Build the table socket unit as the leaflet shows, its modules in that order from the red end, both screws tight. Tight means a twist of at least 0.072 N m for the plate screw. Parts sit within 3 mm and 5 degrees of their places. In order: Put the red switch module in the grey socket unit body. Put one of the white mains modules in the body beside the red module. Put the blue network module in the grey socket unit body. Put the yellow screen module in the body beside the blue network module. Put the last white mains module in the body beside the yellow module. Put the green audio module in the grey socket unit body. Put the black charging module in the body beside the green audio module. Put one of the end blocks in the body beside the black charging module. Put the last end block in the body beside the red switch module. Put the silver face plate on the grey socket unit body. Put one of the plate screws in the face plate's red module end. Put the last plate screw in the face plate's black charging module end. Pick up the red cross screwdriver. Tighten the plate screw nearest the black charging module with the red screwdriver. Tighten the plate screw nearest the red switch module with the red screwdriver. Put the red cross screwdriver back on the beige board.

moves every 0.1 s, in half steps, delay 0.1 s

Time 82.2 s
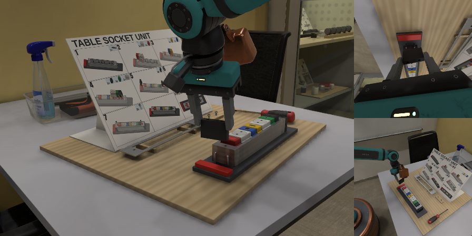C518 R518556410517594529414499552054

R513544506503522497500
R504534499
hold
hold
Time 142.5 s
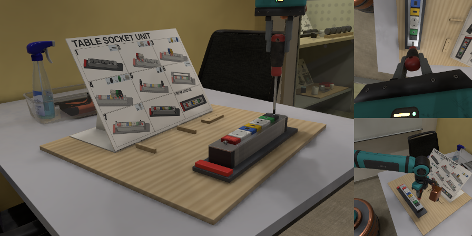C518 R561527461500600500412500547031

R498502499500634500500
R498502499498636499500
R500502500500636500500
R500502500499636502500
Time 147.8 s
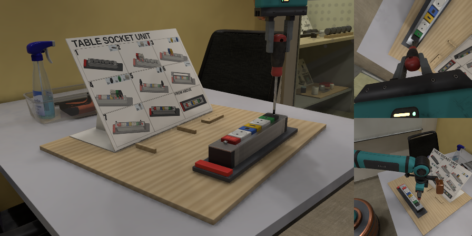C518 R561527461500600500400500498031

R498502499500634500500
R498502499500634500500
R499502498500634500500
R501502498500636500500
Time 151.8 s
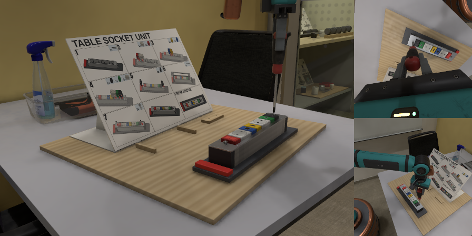C518 R561526461500600500501500400031

R501506498500410500500
R501512498500458500500
R501512498500528500500
R499506498500584500500
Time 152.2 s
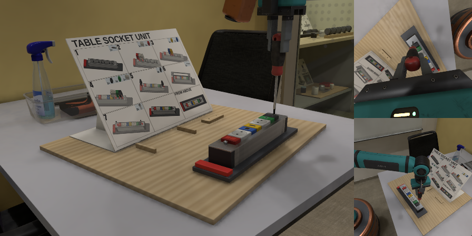C518 R561527461500600500548500412031

R499502498500620500500
R499502498500632500500
R499502498500634500500
R499502498500636500500
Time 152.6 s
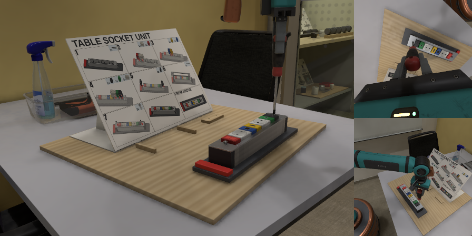C518 R561527461500600500480500402031

R499502498500636500500
R499502498500636500500
R499502498500634500500
R499502498500634500500
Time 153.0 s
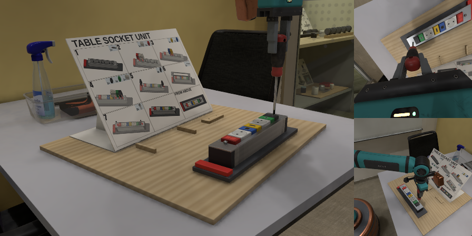C518 R561527461500600500414500449031

R499502498500634500500
R499502498500636500500
R499502498500636500500
R498502499500636500500
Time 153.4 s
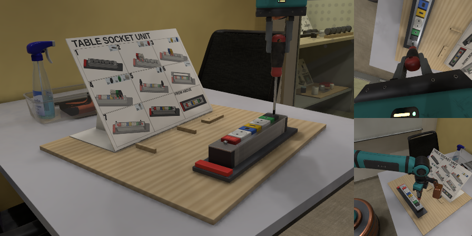C518 R561528461500600500404500528031

R500502500500634500500
R500502500500634500500
R500502500500636500500
R501502498500636500500
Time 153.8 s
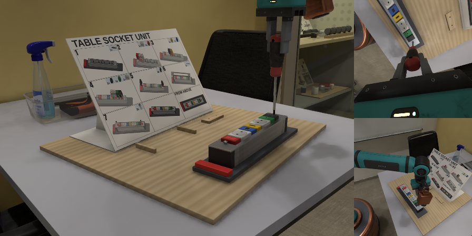C518 R561528461500600500456500590031

R500502500500636500500
R501502498500634500500
R500502500500634500500
R501502498500634500500
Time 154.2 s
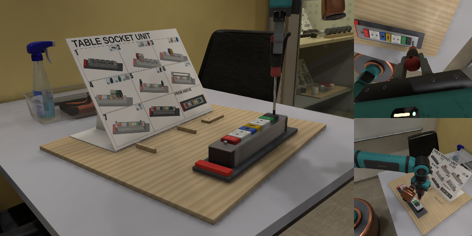C518 R561528461500600500536500593031

R501502498500632500500
R501502498500598500500
R501502498500554500500
hold
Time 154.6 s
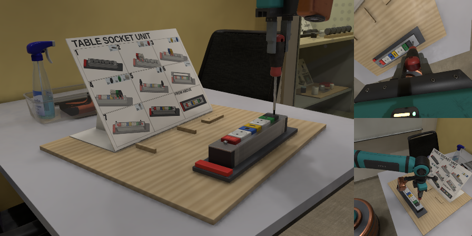C518 R561528461500600500586500551031

hold
hold
R500492500500494500500
R500486500500480500500
R501484498500442500500
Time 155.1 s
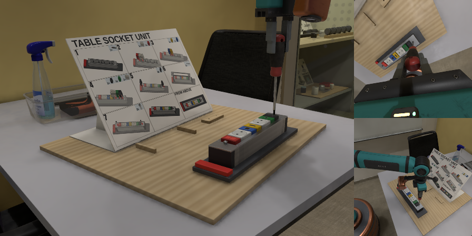C518 R561528461500600500590500545031

R499488496500404500500
R499494496500378500500
R499496498500370500500
R499496498500370500500
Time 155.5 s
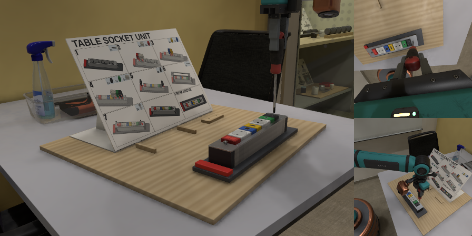C518 R561526461500600500558500582031

R499496498502370501500
R499496498502368501500
R501498498502368501500
R501498496502368499500
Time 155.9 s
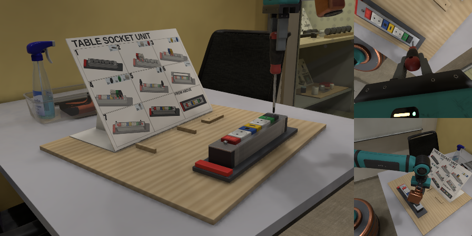C518 R561526461500600500491500600031

R501498498502370501500
R499496496500370500500
R501496498500368500500
R501496498500368500500
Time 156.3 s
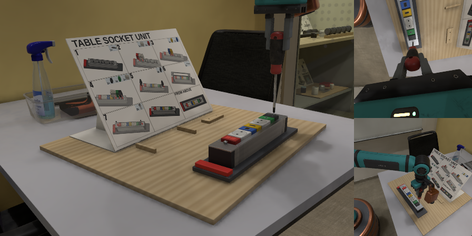C518 R561526461500600500415500553031

R501496498500368500500
R501496496500370500500
R501498496500368500500
R501498498499368502500
